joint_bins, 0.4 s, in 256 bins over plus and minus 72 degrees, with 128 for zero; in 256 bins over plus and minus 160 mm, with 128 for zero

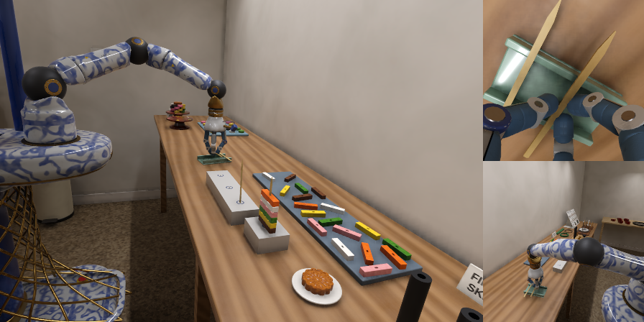R joints -37 64 -55 78 54 65 144, 615 65 44, 0 0 -100, -98 -18 0, 9, tips 0 -14 147, 11 6 146, -10 6 147. Torso joints 527. Base. Camera 323 -1039 383, 34 89 -31, 94 -33 7

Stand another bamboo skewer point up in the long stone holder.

150 107 139 141 138 135 71 12 128 128 128 128 128 128 128 128 128 127 128 128 128
